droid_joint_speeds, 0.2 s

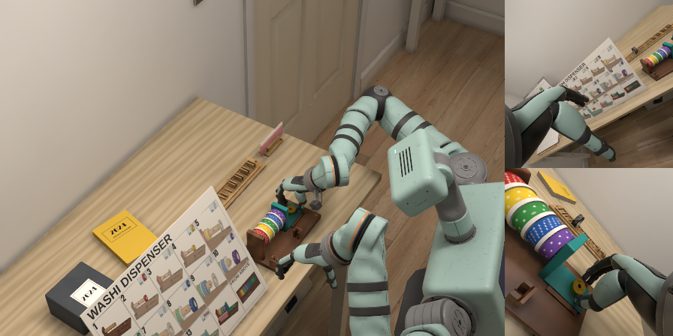R joints 111 62 -69 125 103 -122 141, 560 -119 38, 6 -2 -100, 97 -25 6, 28, tips 12 19 104, 20 59 105, 6 60 105. L joints 166 102 -77 114 165 -141 104, 404 300 316, 0 0 -100, -100 0 0, 81, tips 13 10 103, 18 -89 104, 3 -90 105. Torso joints 60. Base. Camera 183 1222 1533, 24 -67 -70, -95 -32 -1

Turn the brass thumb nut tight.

[0.06, -0.24, -0.06, -0.27, -0.04, -0.01, -0.03, 0.66, 0.000, 0.000, 0.000, 0.000, 0.000, 0.000, 0.000, 0.000, 0.000, -0.02, 0.02, 0.00, 0.00, -0.02, 0.02, -0.04, 0.00, 0.000, 0.000, 0.000, 0.000, 0.000, 0.000, 0.000, 0.000, 0.000, 0.000, 0.000, 0.000, 0.00]
